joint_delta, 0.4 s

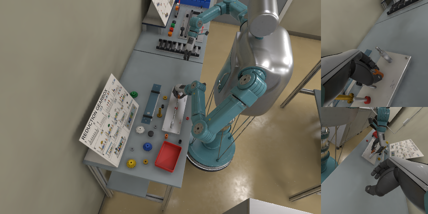R joints 57 69 -71 121 92 -52 -37, 351 -210 138, 0 0 -100, 18 98 0, 34, tips 15 22 124, 21 72 126, 4 71 125. L joints 39 39 -79 125 8 -71 61, 353 72 47, 4 -2 -100, -91 42 -5, 9, tips 17 -34 124, 21 -61 126, 4 -55 125. Torso joints 408. Base. Camera 329 953 1180, 9 -56 -82, -97 -23 5

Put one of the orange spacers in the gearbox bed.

R500500500500500500500500t500500500i500500500m500500500 L495499498493493508501491t500496499i500503499m500501500
